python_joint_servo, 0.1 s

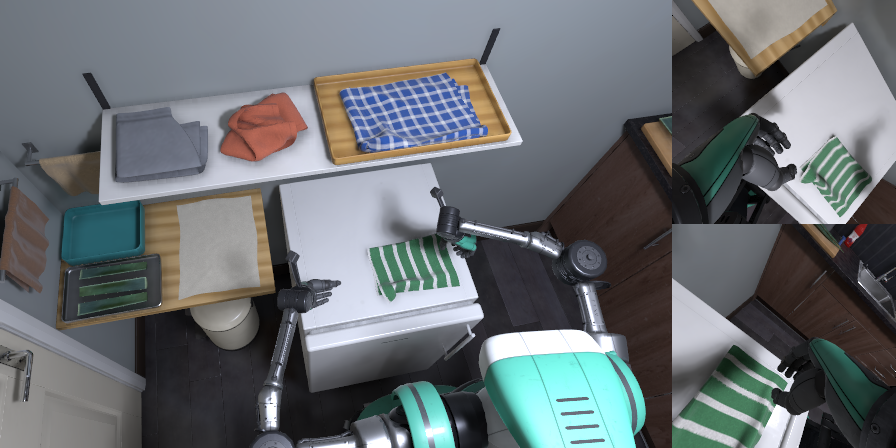R joints 104 16 -90 83 82 -116 150, 516 -52 147, 1 17 -98, 6 -98 -17, 25, tips 15 27 124, 21 67 125, 4 66 125, -12 67 122, -27 69 110. L joints 37 99 -31 116 110 -58 103, 459 308 154, 20 -85 -49, -32 -53 78, 24, tips 15 -27 124, 21 -66 125, 4 -66 125, -12 -67 121, -27 -69 109. Torso joints 236. Base. Camera 19 432 1360, 45 -13 -88, -19 -98 4
right.servo_j([1.820, 0.281, -1.578, 1.441, 1.432, -2.018, 2.621])
right.gripper.move(0.025)
right.move_thumb(0.015, 0.027, 0.124)
right.move_index(0.021, 0.067, 0.125)
right.move_middle(0.004, 0.066, 0.125)
right.move_ring(-0.012, 0.067, 0.122)
right.move_little(-0.027, 0.069, 0.110)
left.servo_j([0.646, 1.724, -0.534, 2.030, 1.925, -1.015, 1.798])
left.gripper.move(0.024)
left.move_thumb(0.015, -0.027, 0.124)
left.move_index(0.021, -0.066, 0.125)
left.move_middle(0.004, -0.066, 0.125)
left.move_ring(-0.012, -0.067, 0.121)
left.move_little(-0.027, -0.069, 0.109)
torso.move(0.236)
base.move(0.000, 0.000, 0.000)

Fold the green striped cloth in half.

right.servo_j([1.894, 0.112, -1.701, 1.271, 1.497, -2.020, 2.603])
right.move_thumb(0.015, 0.026, 0.125)
right.move_index(0.020, 0.068, 0.126)
left.servo_j([0.713, 1.764, -0.586, 2.034, 1.956, -1.006, 1.764])
left.move_index(0.021, -0.067, 0.126)
left.move_middle(0.004, -0.067, 0.126)
